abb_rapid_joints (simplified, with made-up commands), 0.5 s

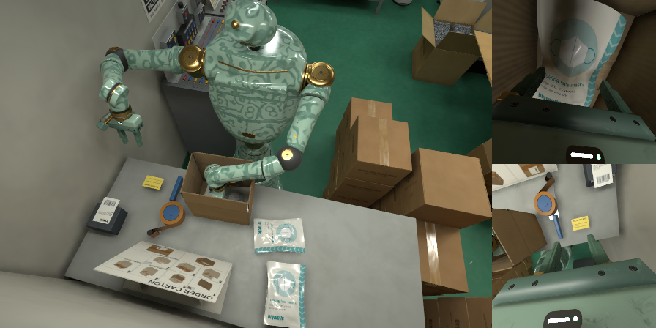R joints 61 85 -41 124 -130 114 -1, 377 -403 355, 26 0 -96, 0 -100 0, 50. L joints 74 -4 -103 69 -132 92 144, 413 -54 74, -1 8 -100, 100 6 0, 104. Torso joints 450. Base. Camera 801 159 1148, -47 -13 -87, -23 97 -2
T_ROB_R: MoveAbsJ [61.0,85.5,-41.4,123.7,-129.5,114.0,-0.8], v10, fine, tool0;
T_ROB_R: g_MoveTo 49.9;
T_ROB_L: MoveAbsJ [73.9,-4.2,-103.2,69.2,-132.2,92.2,144.0], v10, fine, tool0;
T_ROB_L: g_MoveTo 103.9;
Set_torso [449.7];
Set_base [0.0,0.0,0.0];

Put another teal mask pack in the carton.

T_ROB_L: MoveAbsJ [84.9,-1.1,-99.2,79.8,-127.9,101.4,144.3], v200, fine, tool0;
Set_base [0.0,-0.1,0.0];
